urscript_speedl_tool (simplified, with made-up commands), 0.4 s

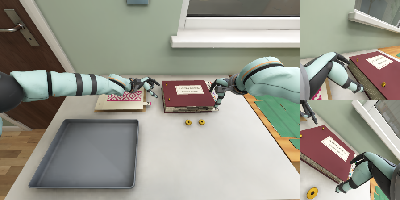R 262 349 311, -3 100 -2, 11 2 99, 49, tips 13 -3 104, 13 80 105, 5 37 62. L 37 396 399, 80 58 -14, -17 0 -99, 48, tips 13 2 105, 12 -81 106, 5 -37 62. Base. Head -2 31. Camera 455, 1 76 64, 100 -1 0

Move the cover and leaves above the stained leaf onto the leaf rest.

right: speedl(in_tool([-0.067, 0.042, -0.004, 0.10, 0.16, 0.82]), a=5)
right: rq_move(194)
right: set_thumb([0.000, 0.038, 0.001])
right: set_index([0.000, -0.038, 0.001])
right: set_middle([0.000, 0.000, 0.000])
left: speedl(in_tool([-0.041, -0.021, 0.051, 0.24, -0.26, -0.20]), a=5)
left: rq_move(105)
left: set_thumb([0.000, 0.000, 0.000])
left: set_index([0.000, 0.000, 0.000])
left: set_middle([0.000, 0.000, 0.000])
set_base([0.000, 0.000, 0.000])
set_head([0.00, 0.00])
